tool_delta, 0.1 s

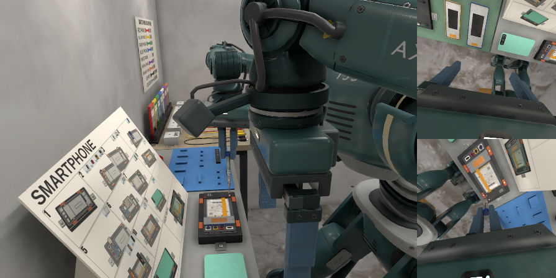R 35 278 639, 0 100 0, -95 0 30, 13. L 65 197 247, 0 100 0, -1 0 100, 110. Base. Camera 1248, -2 35 94, 100 5 0

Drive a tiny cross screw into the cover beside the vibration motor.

R501502498500500500487 L500500500
